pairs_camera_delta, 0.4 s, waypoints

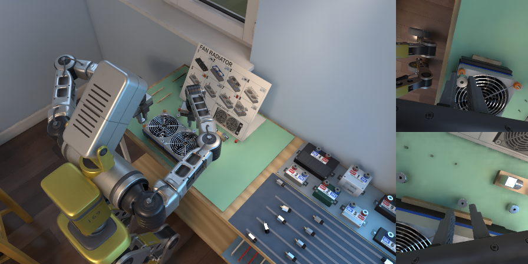R -19 -33 1408, -1 62 78, 97 19 -14, 26. L -246 -56 1355, 0 61 79, 67 -58 45, 18. Base. Camera 1938, 0 -62 -79

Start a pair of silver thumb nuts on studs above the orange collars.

R: position x=+1 y=+5 z=+6 rotation rx=+0.3 ry=+0.3 rz=+0.2 | L: position x=+1 y=+3 z=+5 rotation rx=+0.0 ry=+0.1 rz=+0.1 grip=-18
